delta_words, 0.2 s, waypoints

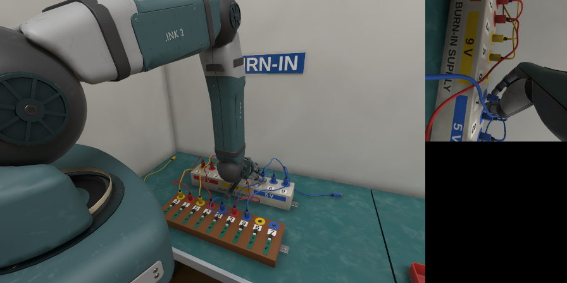R 154 426 653, 73 64 23, -19 -13 97, 9, tips 16 30 125, 15 64 125, 7 44 73. Base. Camera 508, -2 39 92, 100 6 0

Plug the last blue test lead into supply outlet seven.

R left 1 up 13 away 5 tipnear 5 ccw 2 tipright 1 open 1t499499500i499500500m500500502 B500500500
